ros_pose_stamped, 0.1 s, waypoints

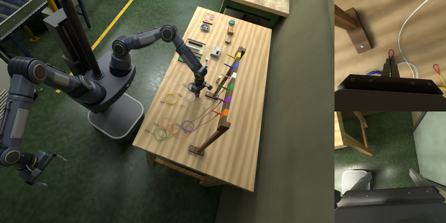R 306 -598 224, 34 3 -94, 10 -99 0, 110. L 649 298 14, 20 -5 -98, -26 -97 0, 1. Camera 729 -442 1080, -17 42 -89, 85 53 9
right_pose: {position: {x: 0.3057, y: -0.5980, z: 0.2242}, orientation: {x: -0.983, y: -0.050, z: -0.174, w: 0.009}}
right_gripper: {position: 0.1100}
left_pose: {position: {x: 0.6490, y: 0.2983, z: 0.0138}, orientation: {x: 0.986, y: -0.129, z: 0.102, w: 0.012}}
left_gripper: {position: 0.0015}

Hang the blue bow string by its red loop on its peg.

right_pose: {position: {x: 0.3063, y: -0.5982, z: 0.2239}, orientation: {x: -0.984, y: -0.050, z: -0.174, w: 0.009}}
left_pose: {position: {x: 0.6388, y: 0.2935, z: 0.0686}, orientation: {x: 0.983, y: -0.113, z: 0.147, w: 0.005}}
left_gripper: {position: 0.0000}
